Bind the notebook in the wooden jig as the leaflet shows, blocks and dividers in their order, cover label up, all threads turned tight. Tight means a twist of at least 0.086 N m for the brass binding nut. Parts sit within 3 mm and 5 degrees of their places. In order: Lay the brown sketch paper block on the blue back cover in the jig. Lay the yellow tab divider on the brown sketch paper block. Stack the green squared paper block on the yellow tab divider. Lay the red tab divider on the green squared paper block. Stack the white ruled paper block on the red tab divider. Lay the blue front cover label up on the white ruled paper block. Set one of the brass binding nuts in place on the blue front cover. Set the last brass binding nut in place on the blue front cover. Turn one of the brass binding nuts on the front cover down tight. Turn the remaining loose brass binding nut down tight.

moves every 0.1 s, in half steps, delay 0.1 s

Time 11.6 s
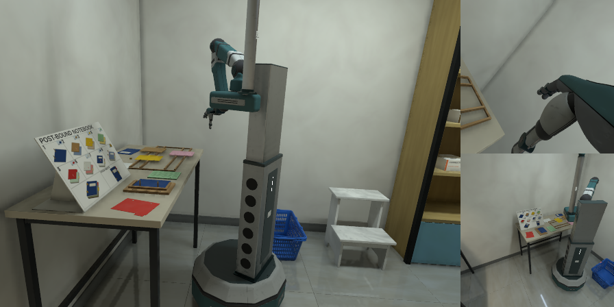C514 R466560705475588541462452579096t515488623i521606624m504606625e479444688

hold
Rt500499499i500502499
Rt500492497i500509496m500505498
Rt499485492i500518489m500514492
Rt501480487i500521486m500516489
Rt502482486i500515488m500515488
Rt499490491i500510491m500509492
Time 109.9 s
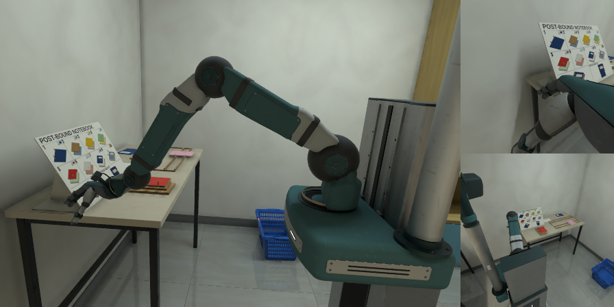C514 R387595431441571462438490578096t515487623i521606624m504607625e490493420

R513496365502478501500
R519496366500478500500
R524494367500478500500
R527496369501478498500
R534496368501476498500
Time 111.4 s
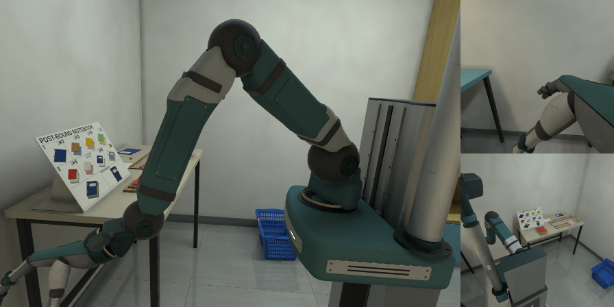C514 R423592337472573437405486526096t515487623i521606624m504607625e502481380

R591494399500474500500
R595494404500474500500
R599496408502474501500
R604496412502474501500
R608496416500474500500
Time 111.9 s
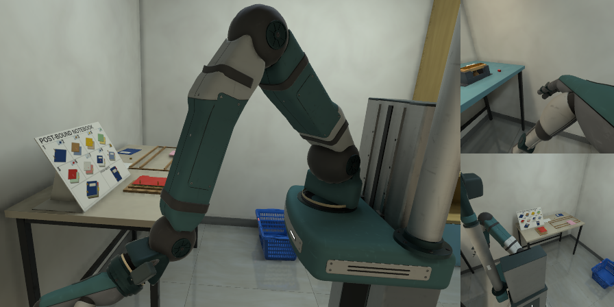C514 R448591314486574434401485504096t515487623i521606624m504607625e512478370

R612494421500474500500
R615494428502472501500
R618496434502472501500
R621496441500472500500
R625494446500472500500
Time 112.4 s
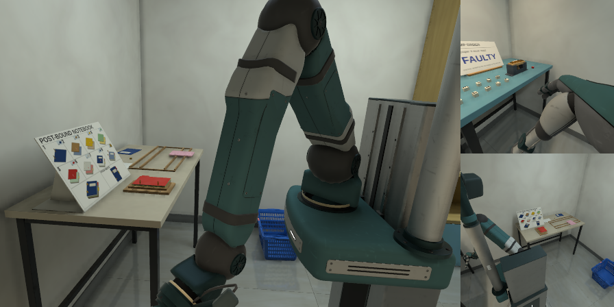C514 R478590297502575433403484480096t515487623i521606624m504607625e523474362

R628494452500472500500
R629494460502472501500
R632496466502470501500
R633496474500470500500
R635494480500470500500
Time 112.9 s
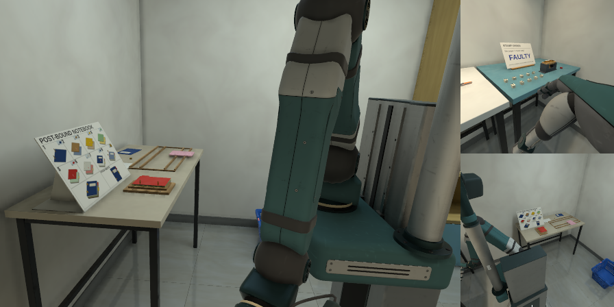C514 R510589288517576437411483457096t515487623i521606624m504607625e537471357

R635494487500470500500
R632494495500470500500
R622494500499472502500
R604496503499476502500
R578498503500482500500
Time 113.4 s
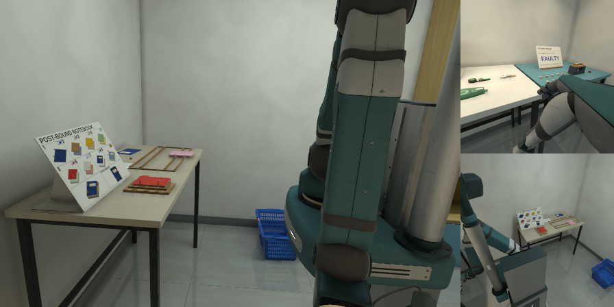C514 R541587287530576443425482436096t515487623i521606624m504607625e549469356

R553498502501488498500
R529498502
R512500500500496500500
R503500499
R501500498500500500500
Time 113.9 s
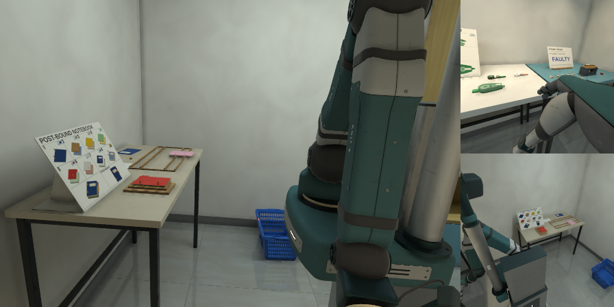C514 R548587288534576445429482432096t515487623i521606624m504607625e552468356

hold
B501500496
B501500489
B503500480
R499500502 B504500472
B505500464
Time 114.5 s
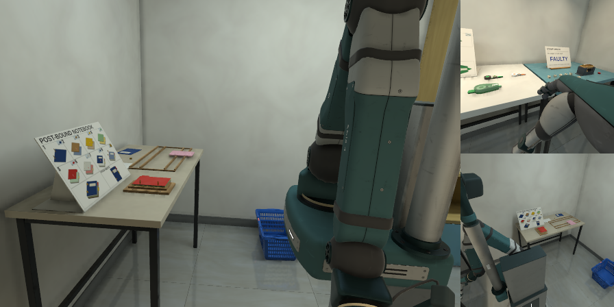C514 R544587289532576444426482435096t515487623i521606624m504607625e549468357

B506500455
R499498502 B507500449
B508500442
B509499436
R500500500 B510499430
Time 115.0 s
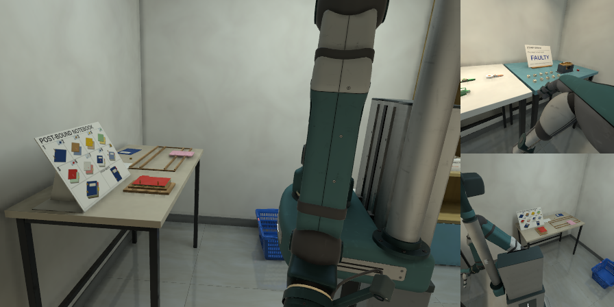C514 R521587297522576439416482448096t515487623i521606624m504607625e537468364

B511499424
B511499420
R500500502 B512499416
B512499414
B513499411
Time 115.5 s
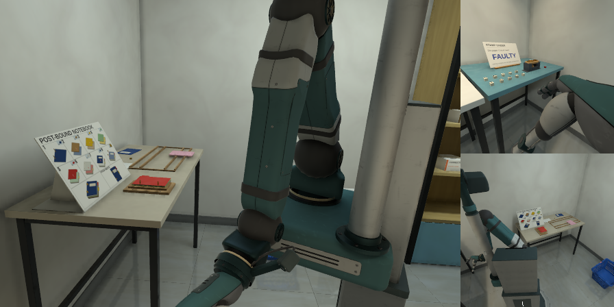C514 R488587317504576436405482473096t515487623i521606624m504607625e522468377

B513499409
B513499410
B513499410
B513499410
B512499412
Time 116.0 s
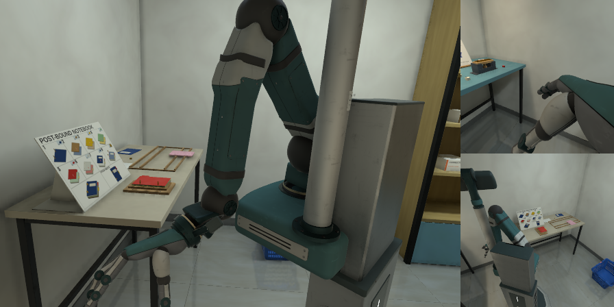C514 R459587350484576437402482504096t515487623i521606624m504607625e510468397

B512499415
B511499419
B511499423
B510499428
B510499434
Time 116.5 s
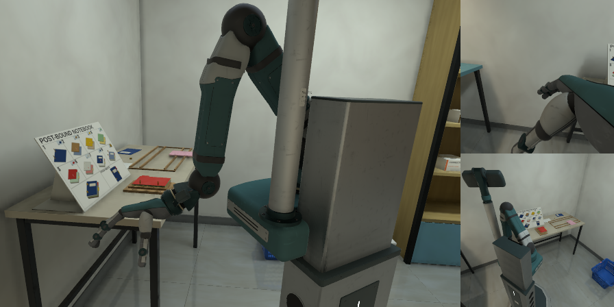C514 R442587387467576444407482532096t515487623i521606624m504607625e504468417

B509499440
B508499447
R500500500 B506500454
B505500462
B505500471
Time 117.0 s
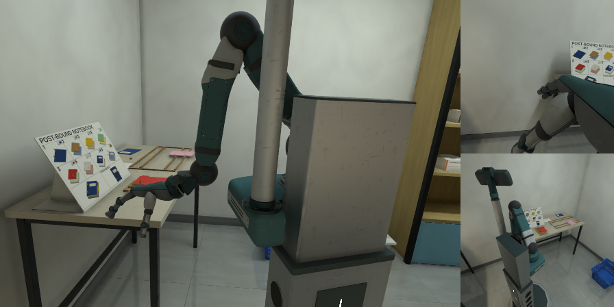C514 R437587414457576452415483549096t515487623i521606624m504607625e504468431

B504500479
R500500500 B502500486
R500498497
B503500499
B509500502
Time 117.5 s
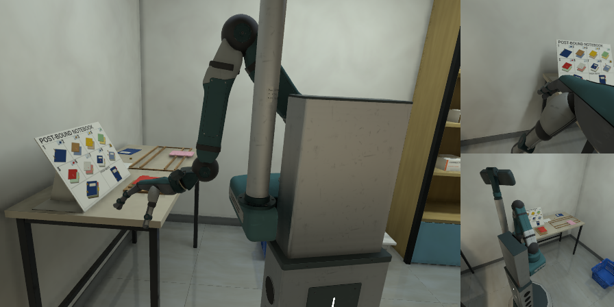C514 R437587422454576454418482554096t515487623i521606624m504607625e505468434

B515500501
B521500500
B528500498
B534500498
B539500498
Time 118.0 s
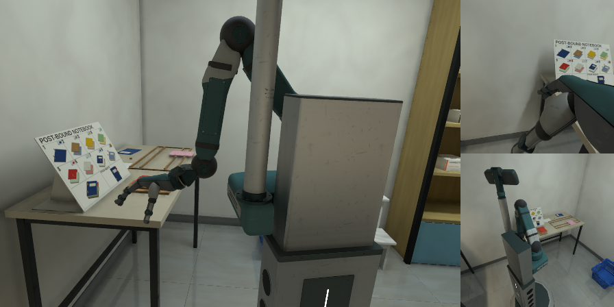C514 R435587432454576454417482554096t515487623i521606624m504607625e502468446

B545500498
B550500498
B555500499
B559500499
B563500499
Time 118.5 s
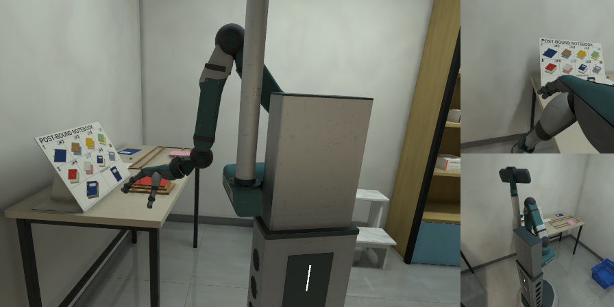C514 R430587457454576454418482554096t515487623i521606624m504607625e497468472

B567500499
B569500500
B572500500
B574500500
B576500500
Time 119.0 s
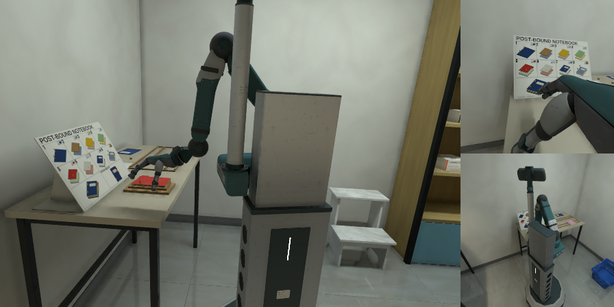C514 R424587492454576455418482554096t515487623i521606624m504607625e491468508

B577500499
B577500499
B578500499
B576500500
B576500500
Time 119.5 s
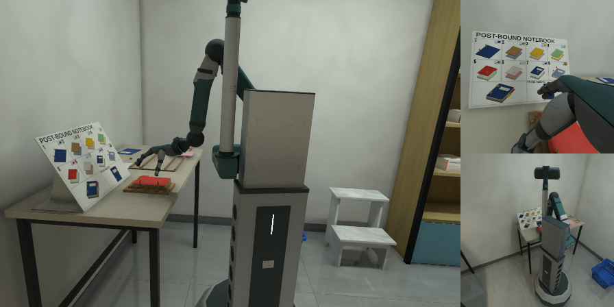C514 R416587532454576455418482554096t515487623i521606624m504607625e483468547

B574500500
B571500499
B569500499
B566500500
B562500500
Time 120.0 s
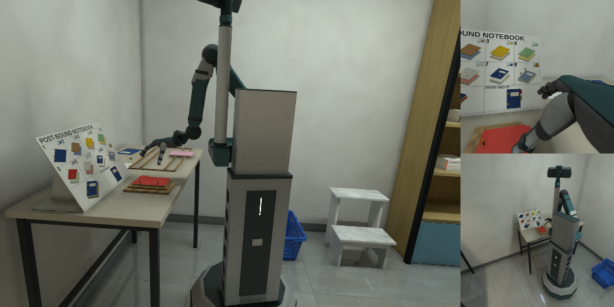C514 R409587568454576455418482554096t515487623i521606624m504607625e477468583

B557500500
B553500499
B549500500
B544500500
B538500500
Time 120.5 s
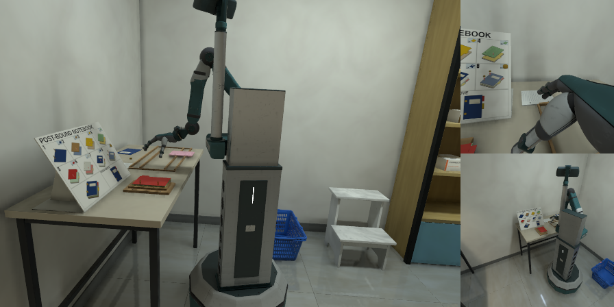C514 R404587596454576455418483554096t515487623i521606624m504607625e472468610

B532500499
B525500500
B519500500
B513500500
B507500500
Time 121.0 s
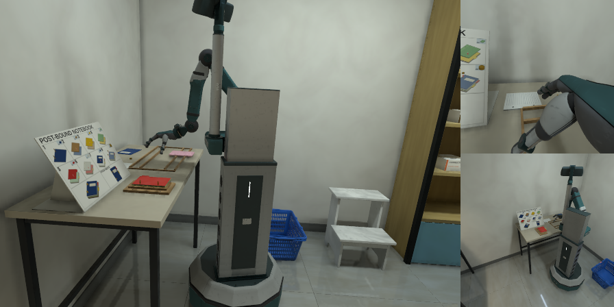C514 R402587610454576455418483554096t515487623i521606624m504607625e470468622

hold
hold
hold
hold
R497500500t500499500i500501500m500501500 B500500500
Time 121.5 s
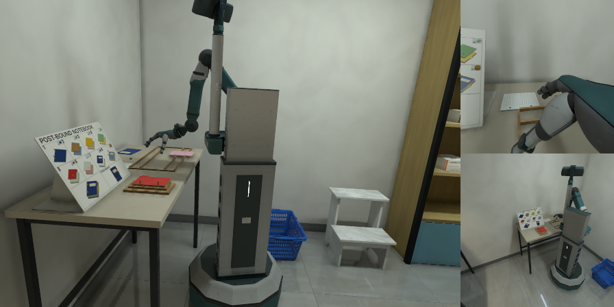C514 R402587611454576455418483555096t515487623i521606624m504607625e469468623

R487502499t500496498i500504498m500504498
R475506497
R453512496
R429518495i500505497
R408522494500500500500
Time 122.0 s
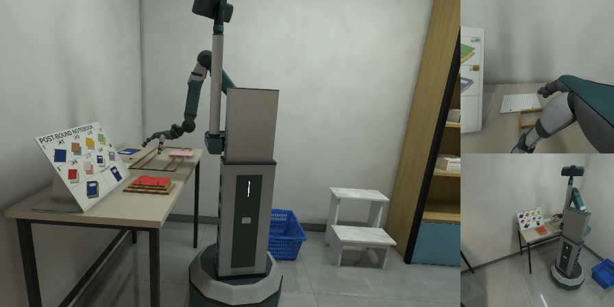C514 R394589611454576455418483554096t515483621i521606624m504611623e465472622

R398524492
R392526492
R392526495501500501500
R402524496
R418518498
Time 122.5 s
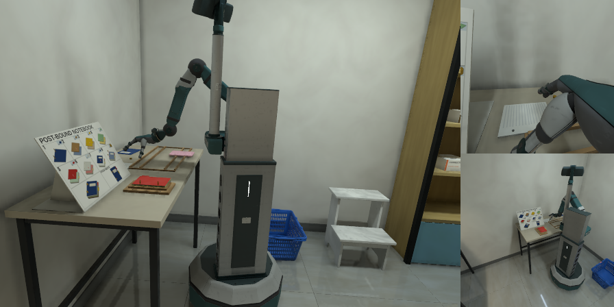C514 R367596609454576454417483554096t515483621i521608623m504611623e453484621

R441512498
R462508499
R482504502500500500500
hold
hold
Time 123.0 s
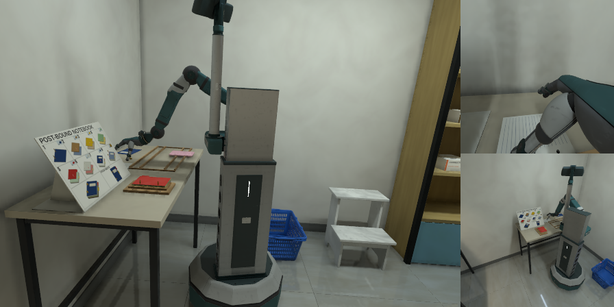C514 R356599608455576454417483554096t515483621i521608623m504611623e449489621

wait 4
R501498501
hold
hold
hold
R503510491
R504522482500496500500
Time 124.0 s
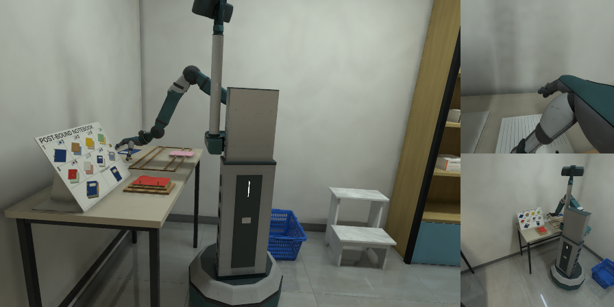C514 R356598608454576454417483554096t515483621i521608623m504611623e449489621

R507534473
R507540470500494500500
R505540477
R503534489
R499526496
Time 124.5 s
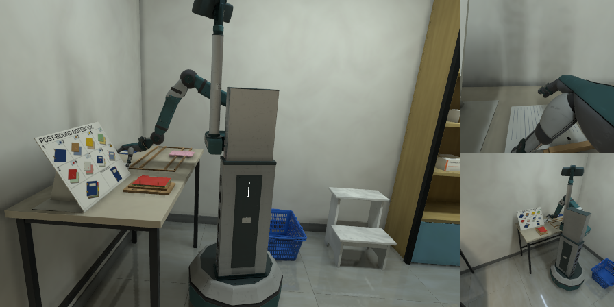C514 R357607602456576453415483551096t515483621i521608623m504611623e445496618

R496518499
R493510499
R492506500
R486500500
R482498499
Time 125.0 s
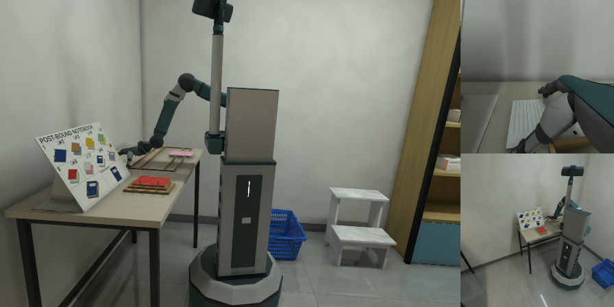C514 R356611602456576453415483551096t515483621i521608623m504611623e444499618

R482500496
R482500496
R483500497
R483500497
R483500497
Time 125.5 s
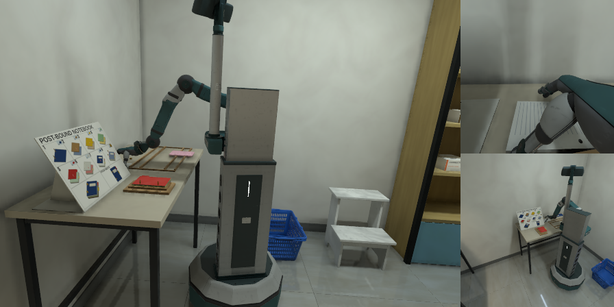C514 R351611601456576452415483550096t515483621i521608623m504611623e443502618

R483498497501500501500
R484500499
R484500499
R484500499500500500500
R484498499
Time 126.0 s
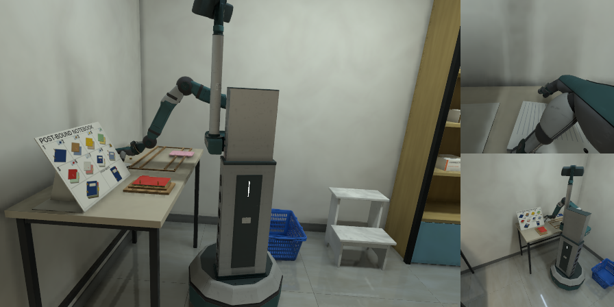C514 R347611600456576452415483550096t515483621i521608623m504611623e442504617

R484498502
R484500502
R483500500
R483500500
R484500502
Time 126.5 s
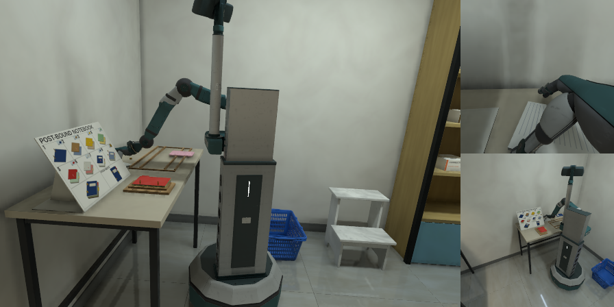C514 R342611600456576453415482550096t515483621i521608623m504611623e441506617

R486500503
R483498503
R483500503
R483500503
R486500503500502500500
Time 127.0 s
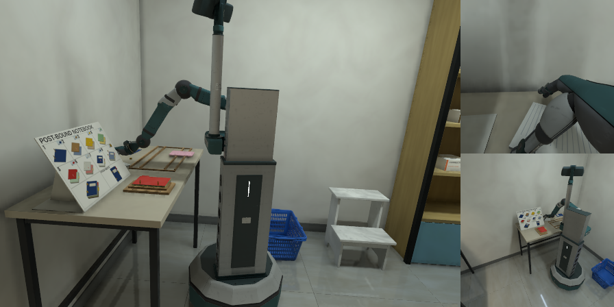C514 R338611600456576453415482550096t515483621i521608623m504611623e440508618

R484498504
R484500504
R484498504
R486500503
R486500503
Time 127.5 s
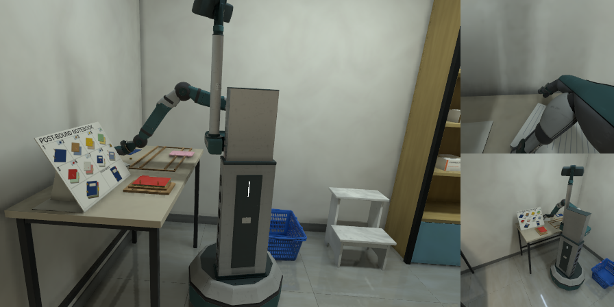C514 R334611601456576453416483551096t515483621i521608623m504611623e439511618

R487500504
R492496503
R499494501
R500490500
R503484500
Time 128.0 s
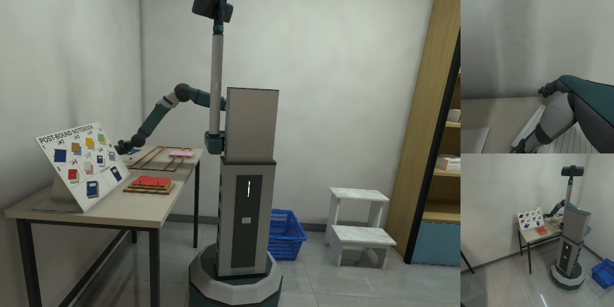C514 R332610601456576453416482551096t515483621i521608623m504611623e439511618

R506478506499502499500
R513472515497504497500
R530468538494510494500
R547468558493514490500
R549472559493514487500
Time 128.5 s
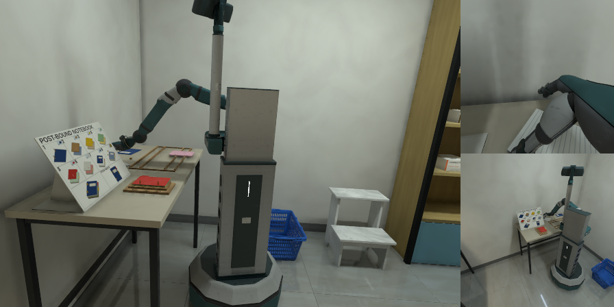C514 R336604607456576453418486555096t515483621i521608623m504611623e442501622

R538480544496510490500
R521490524497506494500
hold
hold
hold
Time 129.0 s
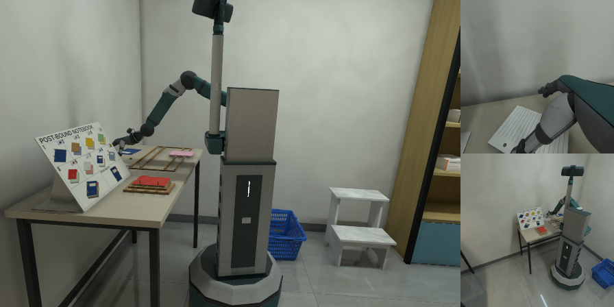C514 R343600614457577453421493561096t515483621i521609623m504611623e445496624

R503508500
R506518500499500501500
R507530501
R507536501499502501500
R507538501
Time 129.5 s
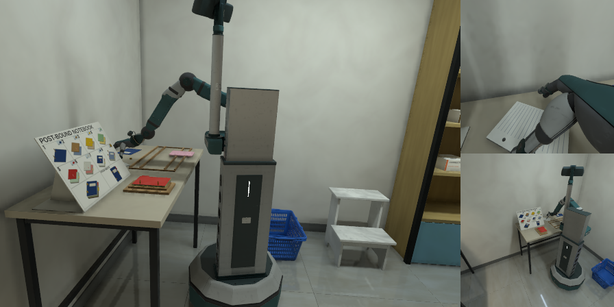C514 R344606614456577453421493561096t515483621i521609623m504611623e443499624

R504532501
R503524500
R500516500
hold
hold
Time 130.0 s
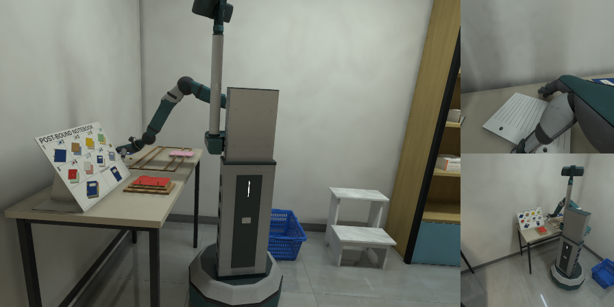C514 R344612614456576453422493562096t515483621i521609623m504611623e442503624

hold
Rt500505502i500492502m500494502
Rt500513503i500486502m500488502
Ri500487502m500488502
Rt500509502i500491500m500489501
Rt499503501i500491499m500500501
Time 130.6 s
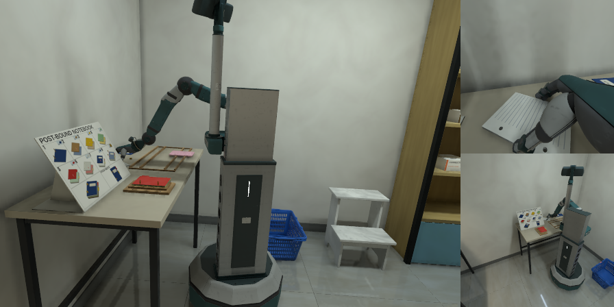C514 R344611614456576453422493562087t516494624i521593626m504599625e442503624

R501502499500500500500i500491500m500502500
Ri500490500
R500502500t499512500i500490500
Ri500496500
Rt499512500i500496500
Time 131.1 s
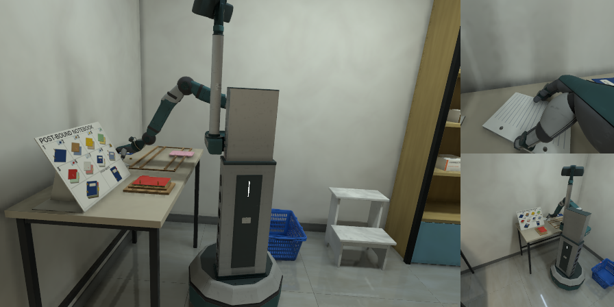C514 R345612614456576453422493562073t516502625i521579626m505601625e442503624

Rt499501500m499498500
Rt499508501i500492499m499493501
Rt500517501i500488498m500490501
Rt500520500i500488498m500490501
hold
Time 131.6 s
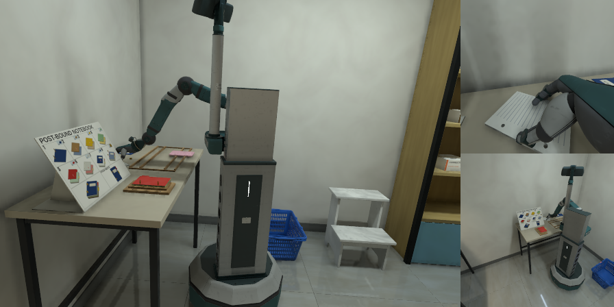C514 R345612614456576453422493562065t516505625i521568624m504604625e442503624

Ri500497499
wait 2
R500500500t499514499i500502500
R500496500t499512500i500503501m500488501
R500492500t499511500i500503501
R500486500t499510500i500503501m500489501
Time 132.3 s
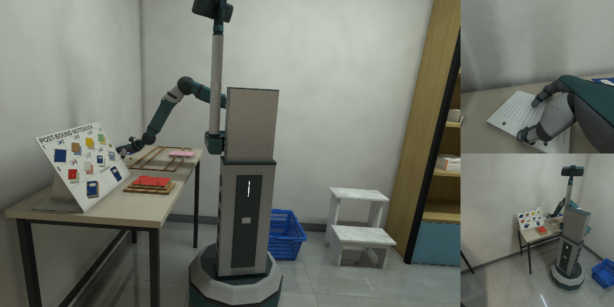C514 R344611614456576453422493562064t516507625i521567624m504605625e442502624

R500480500
R500474503t499509500
R500468514500502500500i500501500
R502468530500504500500
R503472554500508500500
